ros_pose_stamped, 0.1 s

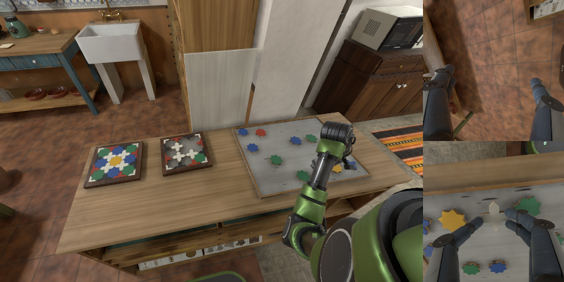R 435 -574 861, 0 2 -100, 1 100 2, 37, tips 0 -27 145, 12 27 147, -12 28 146. L 166 491 651, 13 42 -90, -27 -85 -44, 126, tips 0 75 145, 12 -74 147, -12 -74 146. Base. Head -12 47. Camera 110 -18 1499, 67 -14 -73, -21 -98 0
right_pose: {position: {x: 0.4346, y: -0.5745, z: 0.8607}, orientation: {x: 0.004, y: 1.000, z: 0.011, w: 0.002}}
right_gripper: {position: 0.0371}
right_thumb: {thumb_x: 0.0000, thumb_y: -0.0266, thumb_z: 0.1446}
right_index: {index_x: 0.0115, index_y: 0.0274, index_z: 0.1466}
right_middle: {middle_x: -0.0115, middle_y: 0.0279, middle_z: 0.1465}
left_pose: {position: {x: 0.1658, y: 0.4910, z: 0.6507}, orientation: {x: -0.962, y: 0.150, z: -0.035, w: 0.224}}
left_gripper: {position: 0.1261}
left_thumb: {thumb_x: 0.0000, thumb_y: 0.0750, thumb_z: 0.1451}
left_index: {index_x: 0.0115, index_y: -0.0741, index_z: 0.1468}
left_middle: {middle_x: -0.0115, middle_y: -0.0738, middle_z: 0.1465}
base: {forward: 0.0000, left: 0.0000, turn_left: 0.000}
head: {pan: -0.210, tilt: 0.822}

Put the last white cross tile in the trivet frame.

right_pose: {position: {x: 0.4571, y: -0.5325, z: 0.8690}, orientation: {x: -0.065, y: 0.998, z: 0.011, w: 0.000}}
right_gripper: {position: 0.0221}
right_thumb: {thumb_x: 0.0000, thumb_y: -0.0160, thumb_z: 0.1417}
right_index: {index_x: 0.0115, index_y: 0.0179, index_z: 0.1442}
right_middle: {middle_x: -0.0115, middle_y: 0.0194, middle_z: 0.1445}
left_pose: {position: {x: 0.1658, y: 0.4910, z: 0.6506}, orientation: {x: -0.962, y: 0.150, z: -0.035, w: 0.224}}
left_thumb: {thumb_x: 0.0000, thumb_y: 0.0752, thumb_z: 0.1450}
left_index: {index_x: 0.0115, index_y: -0.0739, index_z: 0.1461}
left_middle: {middle_x: -0.0115, middle_y: -0.0739, middle_z: 0.1462}
